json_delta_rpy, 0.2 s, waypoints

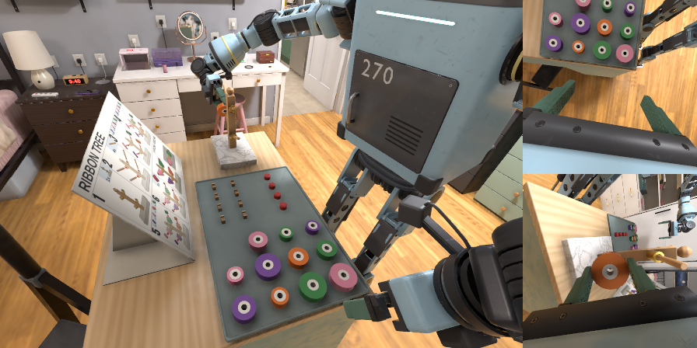R 327 -488 129, -9 90 -43, 1 43 90, 57. L 395 316 191, -9 -36 -93, -97 26 0, 110. Base. Camera 637 368 530, -39 -68 -62, -88 47 4

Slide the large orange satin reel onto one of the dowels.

{"right": {"position": {"x": 0.7, "y": 6.0, "z": -3.0}, "grip": 0.43}, "left": {"position": {"x": 0.1, "y": 0.1, "z": 0.2}}, "base": {"forward": 0.1, "left": 0.0, "turn_left": 0.0}}
